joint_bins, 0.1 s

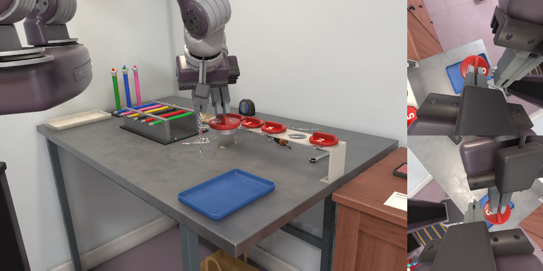R joints 0 2 68 86 61 41 -141, 375 -59 223, 2 57 -82, 100 -4 0, 3. L joints -18 30 41 84 69 37 -136, 425 -57 204, -3 -58 -81, -100 3 1, 7. Torso joints 856. Base. Camera 248 -763 393, 17 93 -32, 98 -20 -6

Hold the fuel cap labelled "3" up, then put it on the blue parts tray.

128 129 129 127 129 127 126 0 128 128 128 128 128 128 128 0 128 128 128 128
